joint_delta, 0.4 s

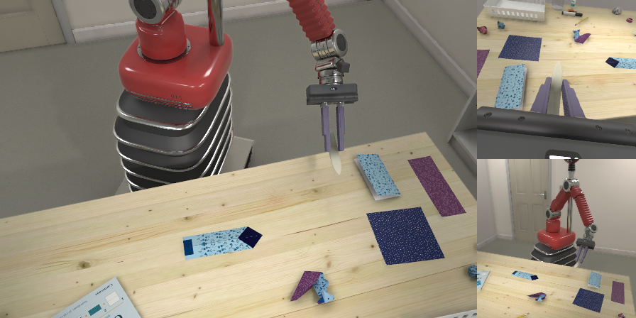R joints -81 38 107 -86 45 -47, 304 606 98, 75 26 -61, 33 -95 0, 24. Camera 1117 576 969, -62 -18 -77, -28 96 0

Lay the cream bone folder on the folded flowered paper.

R459554399513475430476
